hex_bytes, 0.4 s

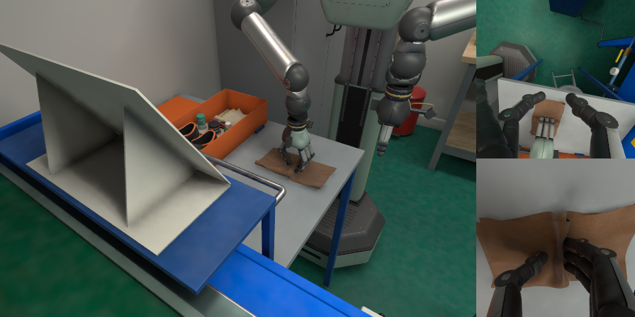R 157 693 855, 1 100 -1, 81 -2 -59, 24, tips 0 -21 144, 23 21 146, 0 21 146, -23 21 146. L 368 526 714, -1 100 0, -47 0 -88, 32, tips 0 26 145, 23 -103 129, 0 -24 147, -23 -103 129. Base. Camera 711, -3 61 79, 100 5 0

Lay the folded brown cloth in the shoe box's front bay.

8028017F4800800800B3E8007B780980083D80480083A805800833805800800800800800800BE7800800800800800800800800800800800800800800800
